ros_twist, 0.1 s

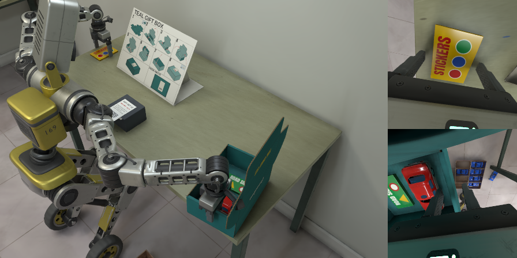R 86 -720 862, -1 0 -100, -99 -15 1, 41. L 485 350 802, -1 0 -100, -3 -100 0, 110. Base. Camera -393 -1068 1818, 53 47 -71, 66 -75 -1

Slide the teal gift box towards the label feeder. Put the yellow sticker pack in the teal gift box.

right_twist: {linear: {x: 0.004, y: 0.000, z: -0.012}, angular: {x: 0.00, y: 0.00, z: 0.00}}
right_gripper: {position: 0.041}
left_twist: {linear: {x: -0.002, y: -0.001, z: -0.014}, angular: {x: 0.00, y: 0.00, z: 0.00}}
left_gripper: {position: 0.110}
cmd_vel: {linear: {x: 0.000, y: 0.000}, angular: {z: 0.00}}
